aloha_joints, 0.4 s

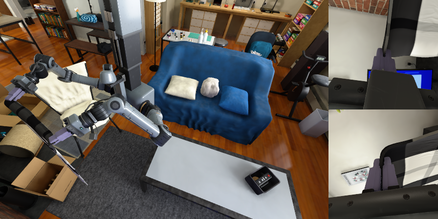R joints 114 46 -55 92 -68 -13 22, 611 -193 782, 89 42 -18, -16 -7 -98, 7. L joints 127 47 -69 97 -71 -17 36, 590 197 783, 94 -26 -21, -20 6 -98, 3. Torso joints 413. Base. Camera 571 707 1310, -56 -38 -74, -60 79 5
[2.209, 0.813, -1.206, 1.692, -1.246, -0.290, 0.620, 0.03, 1.985, 0.807, -0.962, 1.610, -1.180, -0.231, 0.382, 0.08, 0.413, 0.000, 0.000, 0.000]

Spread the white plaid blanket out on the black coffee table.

[2.210, 0.812, -1.206, 1.690, -1.250, -0.290, 0.622, 0.01, 1.983, 0.810, -0.961, 1.615, -1.177, -0.233, 0.379, 0.00, 0.413, 0.000, 0.000, 0.265]
